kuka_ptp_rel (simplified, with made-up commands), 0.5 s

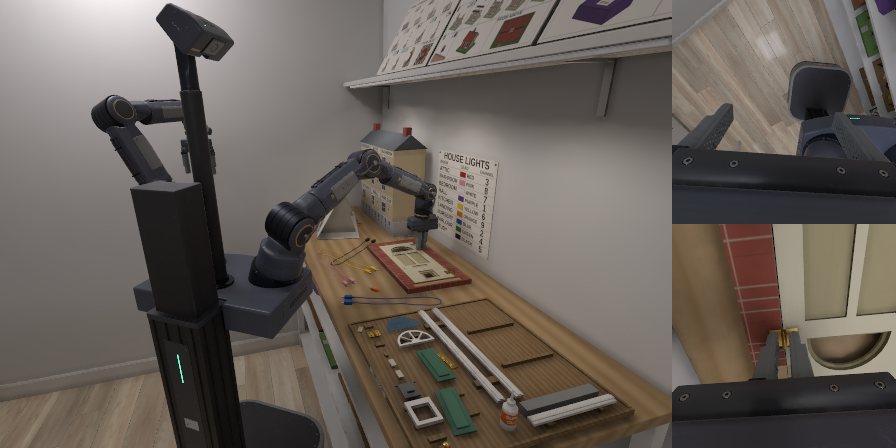R joints 17 60 -35 49 15 66 107, 565 -510 915, 1 2 -100, -57 82 2, 11. L joints -6 -9 -4 99 -21 91 2, 322 311 1231, 0 0 -100, 0 -100 0, 110. Torso joints 588. Base. Camera -807 -672 1471, 89 34 -32, 34 -94 -3

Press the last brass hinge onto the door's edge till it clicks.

R: PTP_REL {A1 -2.31, A2 -6.63, A3 -0.97, A4 9.42, A5 -1.17, A6 -2.50, A7 -1.95}
R: GRIP(16.4)
